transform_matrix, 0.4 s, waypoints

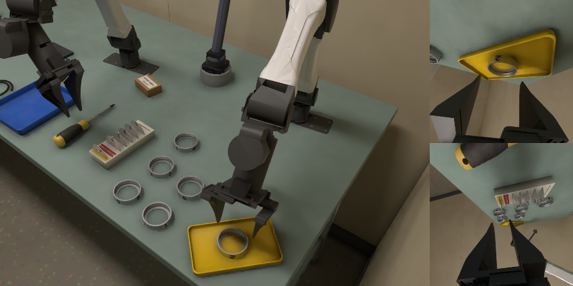R 453 -149 128, 14 64 -76, -98 22 0, 30. L 513 317 55, 58 -1 -82, -2 100 -2, 75. Camera 899 461 667, -65 -33 -69, -47 88 1
right matrix: -0.170 -0.975 0.143 0.453 -0.740 0.222 0.635 -0.149 -0.651 0.002 -0.759 0.128; gripper: 0.030
left matrix: -0.816 -0.015 0.578 0.513 -0.024 1.000 -0.007 0.317 -0.578 -0.020 -0.816 0.055; gripper: 0.075

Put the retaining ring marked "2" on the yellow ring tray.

right matrix: -0.171 -0.975 0.142 0.453 -0.740 0.223 0.635 -0.149 -0.651 0.003 -0.759 0.128
left matrix: -0.815 -0.018 0.579 0.487 -0.026 1.000 -0.006 0.317 -0.579 -0.020 -0.815 0.104
